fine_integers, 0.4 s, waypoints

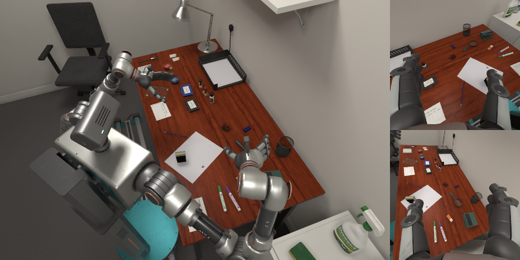R 353 -444 454, 77 42 -48, 57 -79 23, 126, tips 0 -75 145, 23 74 147, 0 74 147, -23 74 147. L 499 79 368, 46 -72 -52, -88 -45 -15, 126, tips 0 76 145, 23 -74 147, 0 -74 147, -23 -74 147. Base. Camera -139 -612 1203, 47 39 -79, 58 -81 -5
35309,-44418,45381,-24197,-9623,-15345,12610,0,-7530,14510,2303,7362,14675,0,7362,14674,-2303,7362,14675,49908,7855,36762,20335,-13554,12519,12610,0,7575,14485,2303,-7410,14652,0,-7410,14652,-2303,-7410,14652,0,0,0

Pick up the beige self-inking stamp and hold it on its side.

35249,-44588,45324,-24187,-9614,-15340,12610,0,-7528,14510,2303,7360,14675,0,7360,14675,-2303,7360,14675,49837,7700,36806,20344,-13565,12536,12610,0,7576,14485,2303,-7410,14652,0,-7410,14652,-2303,-7410,14652,1022,1555,-434
